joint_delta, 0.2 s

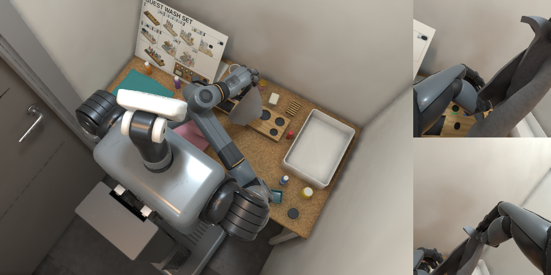R joints 23 6 -62 104 -54 -97 74, 509 26 382, 60 -21 -77, 73 -26 63, 1, tips 15 37 124, 24 53 126, 6 56 126, -13 47 121. L joints -9 11 -26 106 22 -24 58, 540 36 213, 28 -86 -42, -95 -32 1, 31, tips 17 -23 124, 26 -70 125, 6 -71 124, -15 -71 121. Torso joints 854. Base. Camera -70 -226 1408, 29 22 -93, 60 -80 0

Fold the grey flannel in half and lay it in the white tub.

R500500500500500500500499t507536482i498476489m500486493r499500500 Lt500500500i500500500m500500501r500500500 B500500500
